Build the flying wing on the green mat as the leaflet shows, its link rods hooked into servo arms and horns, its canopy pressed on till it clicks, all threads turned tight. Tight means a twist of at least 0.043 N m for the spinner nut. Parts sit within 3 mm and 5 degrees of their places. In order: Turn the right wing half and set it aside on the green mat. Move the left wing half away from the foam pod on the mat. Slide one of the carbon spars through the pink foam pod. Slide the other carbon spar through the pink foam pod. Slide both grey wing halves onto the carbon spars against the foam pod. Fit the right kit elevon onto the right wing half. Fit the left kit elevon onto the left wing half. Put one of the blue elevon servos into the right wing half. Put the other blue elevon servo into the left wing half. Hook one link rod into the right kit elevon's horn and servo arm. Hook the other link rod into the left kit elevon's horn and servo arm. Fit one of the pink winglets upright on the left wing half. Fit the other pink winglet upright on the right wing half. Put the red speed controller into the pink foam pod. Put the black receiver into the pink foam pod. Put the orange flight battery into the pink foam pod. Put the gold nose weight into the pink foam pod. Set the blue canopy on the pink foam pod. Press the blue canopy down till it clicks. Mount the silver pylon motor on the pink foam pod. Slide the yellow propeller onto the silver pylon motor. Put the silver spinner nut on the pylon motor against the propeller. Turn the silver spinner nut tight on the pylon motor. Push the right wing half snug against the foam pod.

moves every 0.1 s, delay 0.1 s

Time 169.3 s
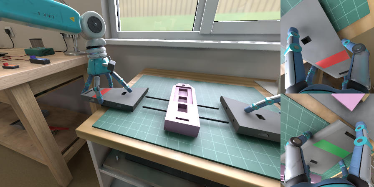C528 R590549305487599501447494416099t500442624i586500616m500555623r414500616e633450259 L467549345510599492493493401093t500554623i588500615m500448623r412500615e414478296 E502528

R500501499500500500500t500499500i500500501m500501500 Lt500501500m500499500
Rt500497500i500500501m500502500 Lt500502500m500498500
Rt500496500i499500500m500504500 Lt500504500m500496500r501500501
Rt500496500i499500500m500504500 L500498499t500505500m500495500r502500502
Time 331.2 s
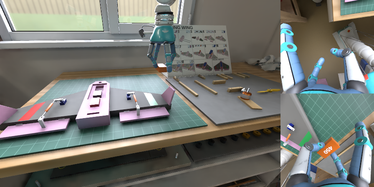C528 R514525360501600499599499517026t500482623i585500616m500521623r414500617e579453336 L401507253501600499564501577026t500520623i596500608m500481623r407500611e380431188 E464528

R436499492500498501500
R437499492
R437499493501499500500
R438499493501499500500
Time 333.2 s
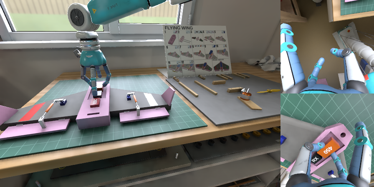C528 R458543353502600500598498521026t500482623i585500616m500521623r414500617e524471331 L401508253501600499564501577026t500520623i596500608m500481623r407500611e380431188 E464528

hold
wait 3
R500499499t500503499i499500501m500495498
Rt500501500i500500501m500498500
Rt500499500i500500499m500501500
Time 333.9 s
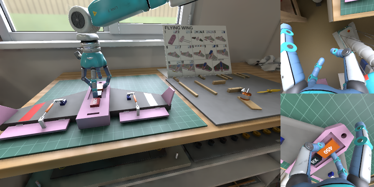C528 R458544353502600500598498521026t500482623i585500616m500521623r414500617e524472331 L401508253501600499564501577026t500520623i596500608m500481623r407500611e380431188 E464528

Rt500498500i499500500m500502500
Rt500497500i500500499m500503500
hold
Rt500498500m500500499r499500500
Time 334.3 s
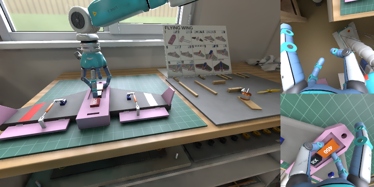C528 R458544353502600500598498521030t500480624i585500617m500523623r414500617e523472331 L401508253501600499564501577026t500520623i596500608m500481623r407500611e380431188 E464528

Rt500498500m500499500
R501497499m500499500
R501489499
R503482500
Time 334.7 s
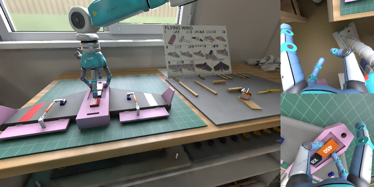C528 R458544353502600500598498521032t500478623i585500616m500524623r414500617e524471331 L401508253501600499564501577026t500520623i596500608m500481623r407500611e380431188 E464528

R513482499500502500500t500499500i505500497r496500497
R523486498500503500500i506500496r491500493
R524491498500503500500i506500496
R518496498i506500496
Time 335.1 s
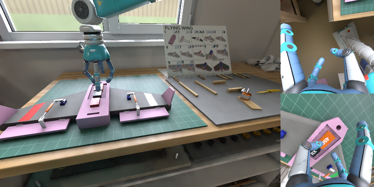C528 R463537353502600501598498519033t500477623i589500614m500523623r413500616e530466334 L401508253501600499564501577026t500520623i596500608m500481623r407500611e380431188 E464528

R510498498500501500500
Ri503500497r497500497
Rr497500497
Ri501500499
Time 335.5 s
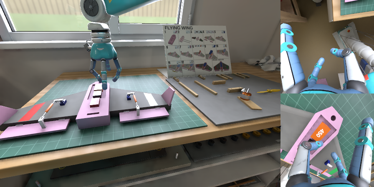C528 R468537353502600501598498517033t500476623i595500610m500523623r407500612e535465336 L401508253501600499564501577026t500520623i596500608m500481623r407500611e380431188 E464528

Ri503500497m500501500r498500498
Rt500493502i501500499m500507502r501500500
Rt500477505i493500506m500523505r507500505
Rt500465503i484500510m500539503r513500508
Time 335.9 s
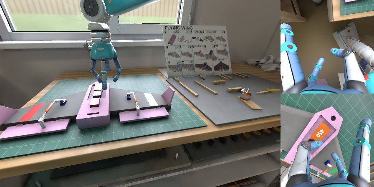C528 R468537353502600500598498517041t500472625i593500612m500527624r411500614e535465336 L401508253501600499564501577026t500520623i596500608m500481623r407500611e380431188 E464528

Rt500462498i482500510m500541498r515500508
Rt500472495i487500506m500529495r510500504
Ri494500502r504500501
Ri500500499r499500499
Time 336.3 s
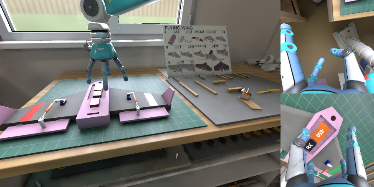C528 R468537353502600501598498517125t500431624i571500625m500569625r429500625e535465336 L401508253501600499564501577026t500520623i596500608m500481623r407500611e380431188 E464528

Ri503500497r497500497
R500497500t500504500i500500497m500497500r501500497
R501487500t500512500i491500498m500488500r509500498
R506475499500501500500t500512500i491500498r508500498
